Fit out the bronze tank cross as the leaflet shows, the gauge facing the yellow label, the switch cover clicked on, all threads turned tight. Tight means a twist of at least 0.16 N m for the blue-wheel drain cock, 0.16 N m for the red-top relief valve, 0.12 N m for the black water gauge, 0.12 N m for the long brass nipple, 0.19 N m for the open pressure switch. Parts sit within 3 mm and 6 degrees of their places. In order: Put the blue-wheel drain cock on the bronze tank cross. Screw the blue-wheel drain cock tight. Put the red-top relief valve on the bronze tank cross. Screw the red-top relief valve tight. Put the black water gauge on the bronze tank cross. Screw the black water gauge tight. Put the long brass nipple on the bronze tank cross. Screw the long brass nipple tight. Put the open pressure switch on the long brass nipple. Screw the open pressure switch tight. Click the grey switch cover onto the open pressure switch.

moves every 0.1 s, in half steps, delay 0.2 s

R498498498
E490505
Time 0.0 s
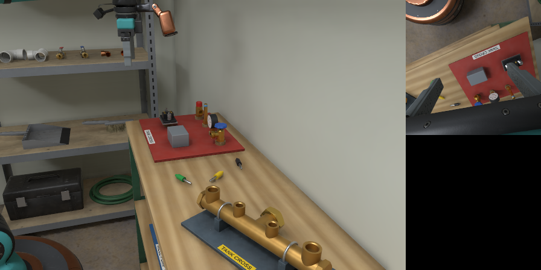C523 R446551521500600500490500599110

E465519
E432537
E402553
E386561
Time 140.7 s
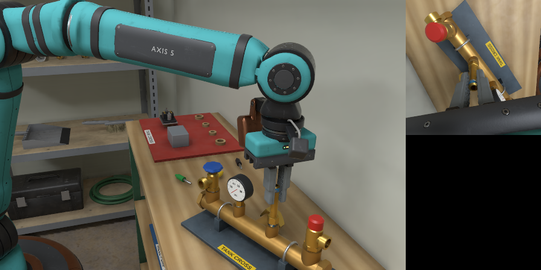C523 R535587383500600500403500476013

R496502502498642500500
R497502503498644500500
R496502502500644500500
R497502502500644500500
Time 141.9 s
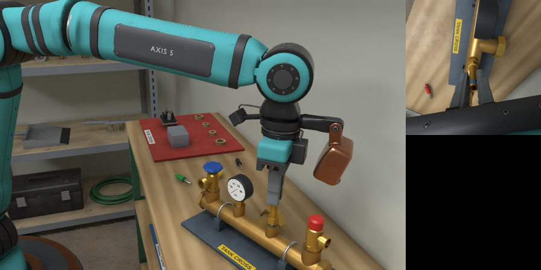C523 R535587383500600500551500586013

R497502503500644500500
R498502503500644500500
R499502504500644500500
R498502502502644500500
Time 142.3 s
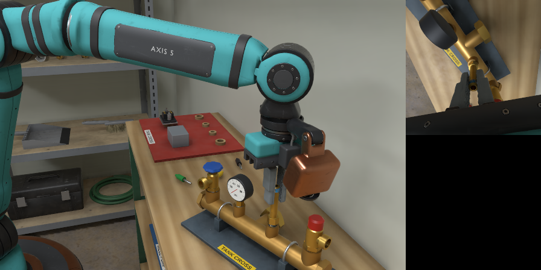C523 R535587383500600500597500524013

R498502502502644500500
R499502502500644500500
R498502501500642500500
R498502501500642500500
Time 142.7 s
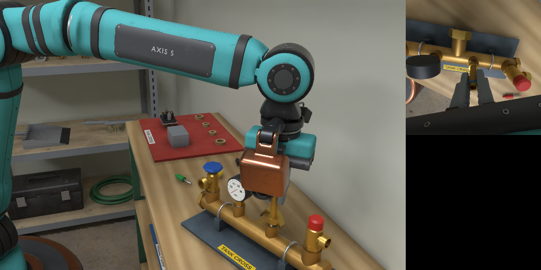C523 R535587383500600500579500439013

R499502502500644500500
R499502502500636500500
R497502501500600500500
hold
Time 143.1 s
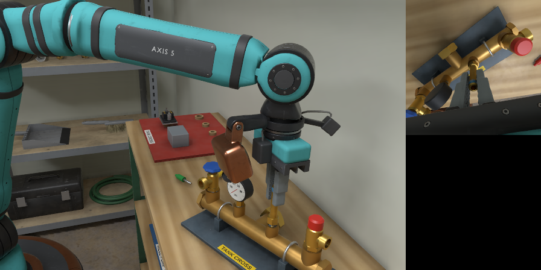C523 R535587383500600500522500403013

hold
R498502502500508500500
hold
hold
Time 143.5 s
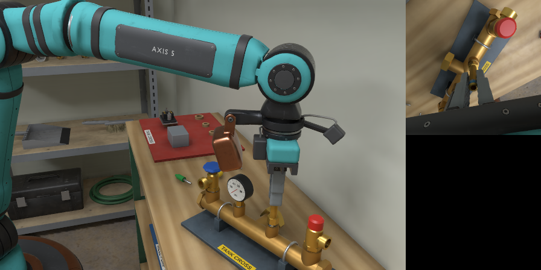C523 R535587383500600500489500401013

hold
R498496502
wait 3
R498496502500500500513
hold
hold
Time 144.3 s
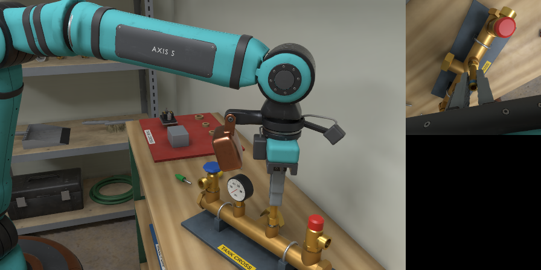C523 R535587383500600500488500401013

R498498500
R498498500500484500500
R498500502500444500500
R496502502500402500500
R496500502500374500500
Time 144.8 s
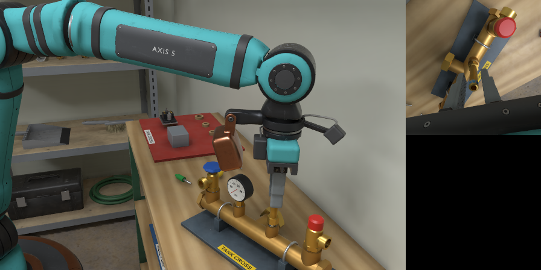C523 R535587383500600500492500400026

R496498502500362500500
R497496501500360500500
R498496504500360500500
R497496503501360498500
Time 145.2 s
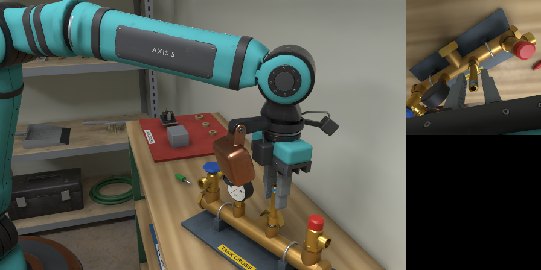C523 R535588383500600500556500417026

R497496503502360499500
R498496501500358500500
R498496501499358498500
R498498502500358498500
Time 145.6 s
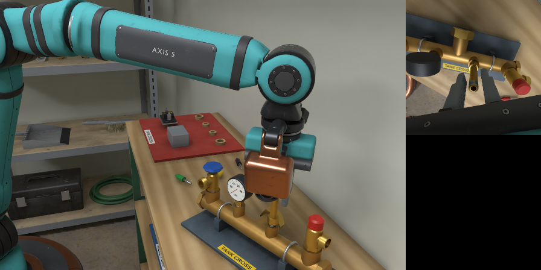C523 R535588383500600501598501481026

R498496502500360498500
R497496501500360500500
R497496501500360500500
R499498502500360500500
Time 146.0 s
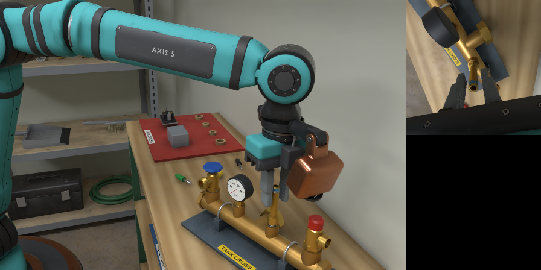C523 R535588383500600500588500548026

R498498501500360500500
R498498501499358498500
R498496501499358498500
R496496502500358500500
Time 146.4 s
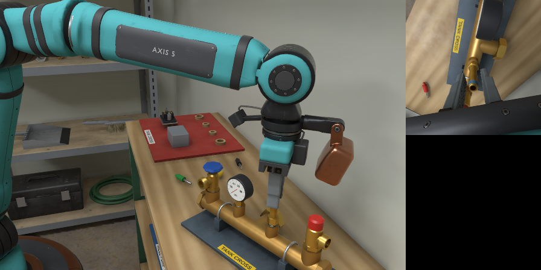C523 R535588383499600500518500598026

R498496502500360500500
R497498501500360500500
R499498502502360501500
R497496500502360501500
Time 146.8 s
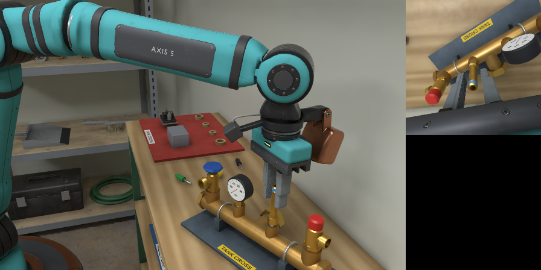C523 R535588383500600499443501582026

R498496501500376500500
R498496501500416500500
hold
hold
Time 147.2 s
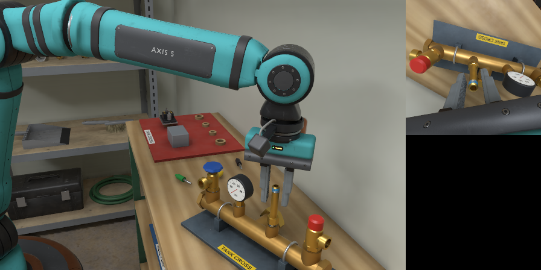C523 R535588383500600500404500529026

R498498502500496500500
hold
hold
R498496502500500500474
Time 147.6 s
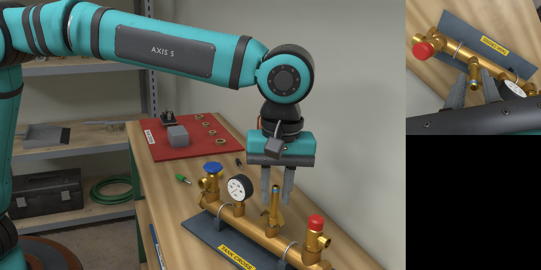C523 R535588383500600500400500510026

hold
hold
hold
R498496502500504500500
